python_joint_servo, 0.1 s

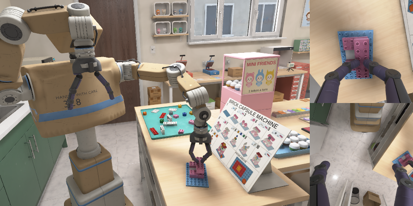R joints 148 -8 -112 72 -85 62 71, 343 -55 419, 0 0 -100, 0 100 0, 126, tips 0 -74 146, 0 74 147. L joints 93 26 -116 56 -70 15 -14, 492 343 71, 0 0 -100, 72 69 0, 6, tips 0 12 146, 0 -11 147. Torso joints 545. Base. Camera 1002 -282 629, -76 57 -33, 61 79 -4
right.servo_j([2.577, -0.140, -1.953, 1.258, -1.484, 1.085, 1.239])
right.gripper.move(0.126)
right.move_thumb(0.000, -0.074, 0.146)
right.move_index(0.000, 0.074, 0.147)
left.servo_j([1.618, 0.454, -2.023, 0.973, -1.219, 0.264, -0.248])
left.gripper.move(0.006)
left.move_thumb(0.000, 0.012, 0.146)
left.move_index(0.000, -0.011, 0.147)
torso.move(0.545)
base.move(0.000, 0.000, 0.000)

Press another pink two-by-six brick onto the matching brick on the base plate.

left.servo_j([1.613, 0.469, -2.016, 1.001, -1.209, 0.239, -0.235])
left.gripper.move(0.000)
left.move_thumb(0.000, 0.005, 0.143)
left.move_index(0.000, 0.000, 0.142)
